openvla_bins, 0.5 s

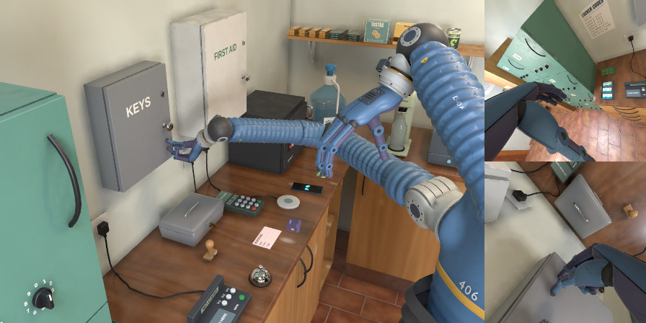R -266 -60 1596, -93 -15 32, 2 89 46, 5, tips 14 25 144, 16 56 142, 5 34 82, -9 31 70. L 218 -1 841, 1 88 47, 94 -16 29, 116, tips 15 27 139, 23 -111 142, 6 -111 142, -11 -111 137. Camera 1092, -1 -88 -47

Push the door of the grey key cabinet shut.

174 135 113 128 128 128 56 129 120 127 128 139 128 127 128 128 128 128 128 128 128 128 128 128 128 255 128 128 128 128 128 128 128 128 128 128 128 128
